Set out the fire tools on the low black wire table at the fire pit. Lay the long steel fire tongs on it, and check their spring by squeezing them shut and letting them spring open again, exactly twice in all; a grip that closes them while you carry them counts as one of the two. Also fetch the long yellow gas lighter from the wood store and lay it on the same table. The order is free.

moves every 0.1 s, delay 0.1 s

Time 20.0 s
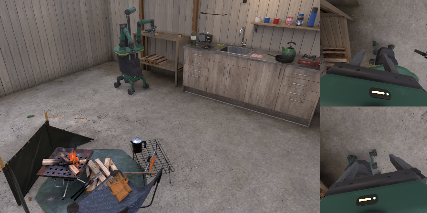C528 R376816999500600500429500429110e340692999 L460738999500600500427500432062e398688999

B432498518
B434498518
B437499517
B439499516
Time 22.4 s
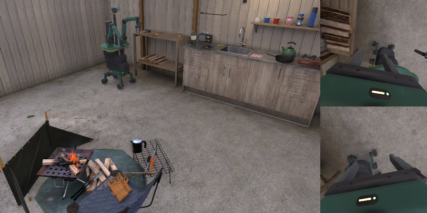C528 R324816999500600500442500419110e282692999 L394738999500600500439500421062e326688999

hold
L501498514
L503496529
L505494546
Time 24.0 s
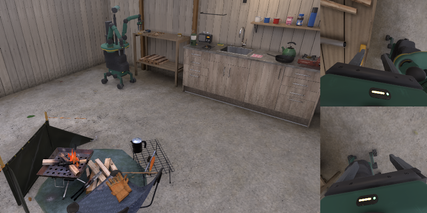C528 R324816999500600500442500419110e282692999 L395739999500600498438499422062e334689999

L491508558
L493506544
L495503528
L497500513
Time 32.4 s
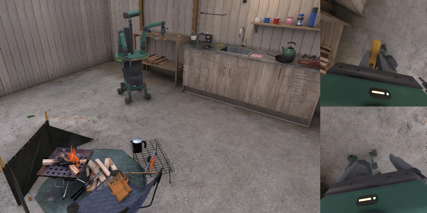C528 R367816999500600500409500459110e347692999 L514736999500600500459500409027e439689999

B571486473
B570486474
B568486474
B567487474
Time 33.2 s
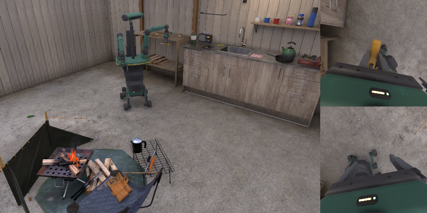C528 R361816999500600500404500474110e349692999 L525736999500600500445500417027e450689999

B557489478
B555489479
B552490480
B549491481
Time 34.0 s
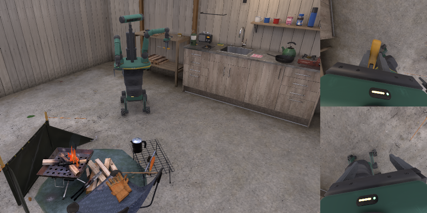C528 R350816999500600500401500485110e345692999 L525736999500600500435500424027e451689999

B534494487
B531495488
B527495489
B523495491
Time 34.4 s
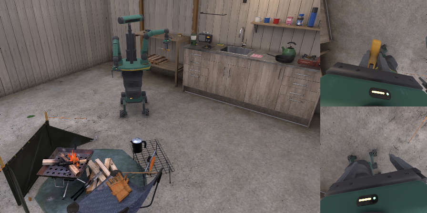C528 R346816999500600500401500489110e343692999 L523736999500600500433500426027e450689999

B520496493
B517497494
B513498495
B509499496
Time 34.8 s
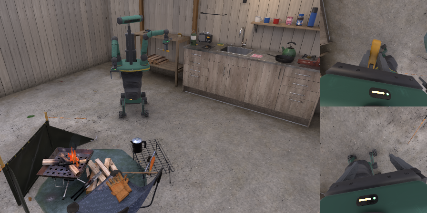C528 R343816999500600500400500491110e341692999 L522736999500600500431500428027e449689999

B506499498
B503500499
L499498501 B503502495
B507505488
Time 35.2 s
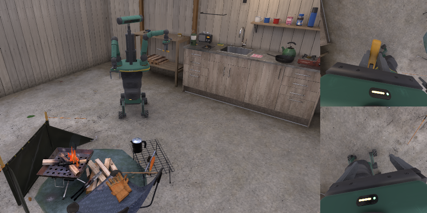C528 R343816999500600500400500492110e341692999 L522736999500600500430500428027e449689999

B513509480
B519513473
B524516465
B529519458
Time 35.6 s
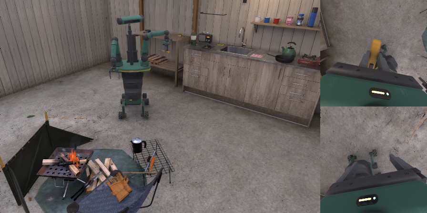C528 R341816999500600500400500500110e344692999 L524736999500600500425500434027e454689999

B533521451
B538523445
B542526440
B545528435
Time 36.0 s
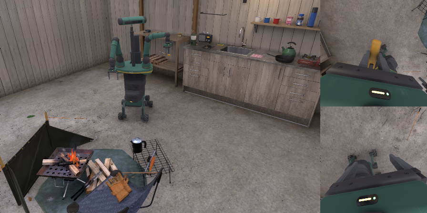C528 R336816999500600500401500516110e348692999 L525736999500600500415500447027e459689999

B548530430
B552531425
B554532422
B555533421
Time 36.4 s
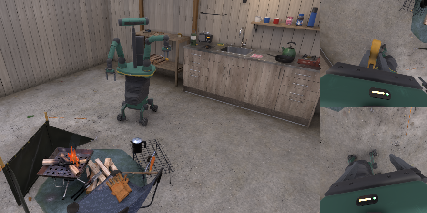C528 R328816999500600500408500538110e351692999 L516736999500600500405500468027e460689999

B556534419
B557534418
B558534418
B557533419
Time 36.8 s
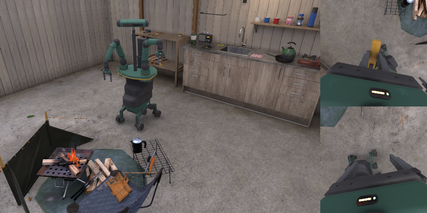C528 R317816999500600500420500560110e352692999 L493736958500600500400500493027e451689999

B555533421
B554532423
B552531426
B549530429
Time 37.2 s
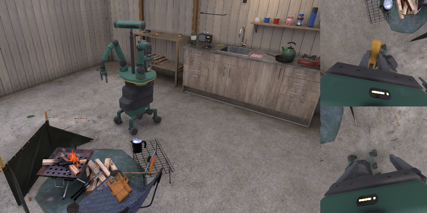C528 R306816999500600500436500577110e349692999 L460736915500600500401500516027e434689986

B545528434
B542526439
B538523444
B534521451
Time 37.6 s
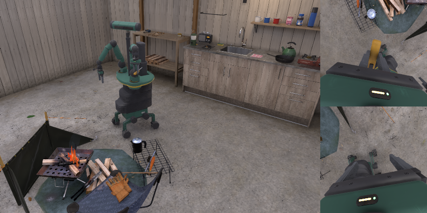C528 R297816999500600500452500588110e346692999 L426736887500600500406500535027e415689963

B529519458
B524516464
B519512471
B514509480
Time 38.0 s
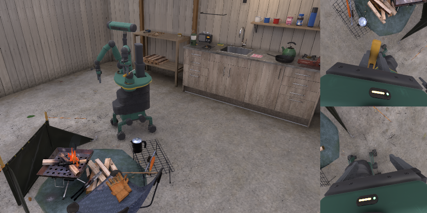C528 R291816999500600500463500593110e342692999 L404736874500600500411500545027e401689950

B508506488
hold
hold
hold
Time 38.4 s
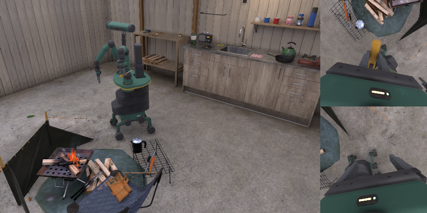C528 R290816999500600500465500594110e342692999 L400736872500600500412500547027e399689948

hold
hold
hold
hold
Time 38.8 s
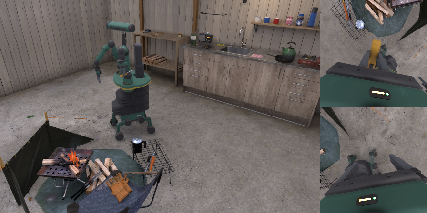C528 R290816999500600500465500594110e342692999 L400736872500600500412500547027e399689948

hold
hold
L501499501
R501502501 L501501501
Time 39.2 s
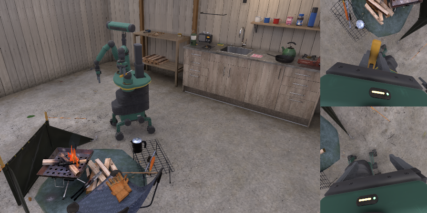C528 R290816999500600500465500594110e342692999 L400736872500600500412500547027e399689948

R501505501e500507500 L501505501e500507500
R500509501e501511500 L500508502e500512500
R500512501e502515500 L500511502e500515499
R500514501e501516500 L501514501e500517499
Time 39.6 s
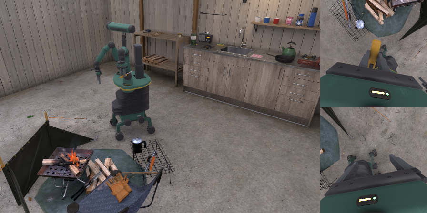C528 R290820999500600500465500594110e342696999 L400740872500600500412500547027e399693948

R501518500e500519501 L501518501e500520499
R501521500e499521500 L501520501e500521500
R501524501e497522499 L501523501e500521501
R500525501e496522499 L500524502e500521502
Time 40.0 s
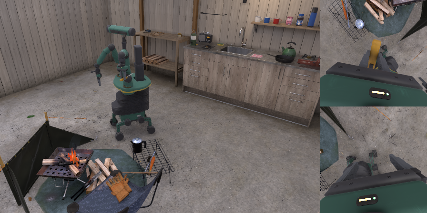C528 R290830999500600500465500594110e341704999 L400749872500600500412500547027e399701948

R500523501e498522499 L500522502e500521501
R500520501e500521500 L501519501e500521500
R501518501e501520500 L501518501e500521499
R501519501e501520500 L501519501e500521500
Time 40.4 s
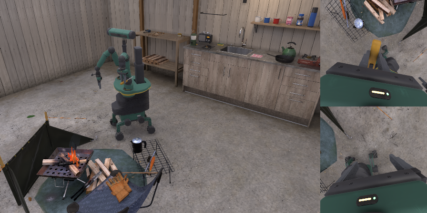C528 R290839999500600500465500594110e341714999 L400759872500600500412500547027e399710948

R501520501e500521500 L501519501e500521500
R500521501e499521500 L501520501e500521500
R500519501e500521500 L500519501e500521500
R500519500e500521500 L500519501e500521500
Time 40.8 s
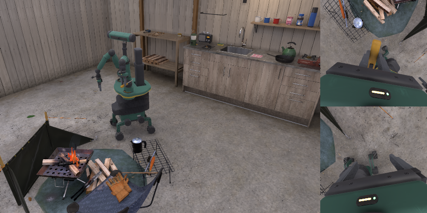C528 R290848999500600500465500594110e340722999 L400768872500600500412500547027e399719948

R500519500e500521500 L501518501e500521500
R501519501e501521500 L501518501e500521500
R501519501e501521501 L501518501e500521500
R501520501e500521500 L501520501e500521500
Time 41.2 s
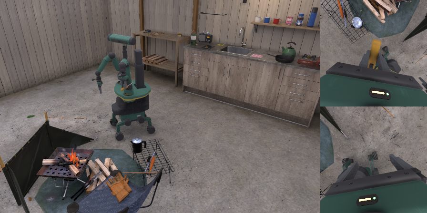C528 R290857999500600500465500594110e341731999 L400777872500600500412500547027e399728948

R500520501e499521500 L500520501e500521500
R500520500e500521500 L500519501e500521500
R500519501e501521500 L501518501e500521500
R501519501e501521500 L501518501e500521500
